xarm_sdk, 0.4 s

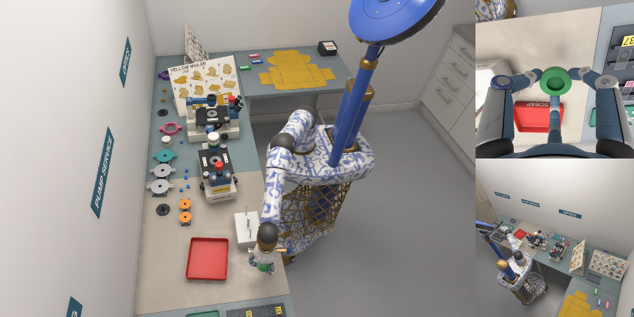R 349 548 895, 0 0 -100, 60 80 0, 46, tips 0 -29 146, 28 16 146, -27 16 146. Base. Camera 524 1031 2093, -10 -66 -75, -99 14 0
arm.set_servo_cartesian([349.4, 547.9, 895.0, 179.8, -0.1, 143.1])
arm.set_gripper_position(273)
arm.move_thumb(0.0, -29.4, 146.1)
arm.move_index(27.6, 15.9, 146.1)
arm.move_middle(-26.9, 15.8, 145.8)
base.move(0.0, 0.0, 0.0)

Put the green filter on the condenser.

arm.set_servo_cartesian([360.8, 458.2, 975.1, 179.8, 0.2, 133.3])
arm.set_gripper_position(185)
arm.move_thumb(0.0, -20.0, 142.8)
arm.move_index(14.4, 8.5, 141.8)
arm.move_middle(-14.3, 8.0, 141.1)
base.move(-0.1, 0.0, 0.0)
